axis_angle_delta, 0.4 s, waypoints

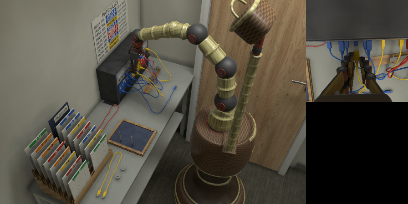R 636 -242 1015, 14 -3 -99, -21 -98 0, 13. Camera 165 1292 2308, 16 -69 -71, -98 -22 0

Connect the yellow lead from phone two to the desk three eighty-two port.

position: 0.3 0.0 -0.4; rotation: -0.51 -0.83 0.22 0.3; gripper: 0.0
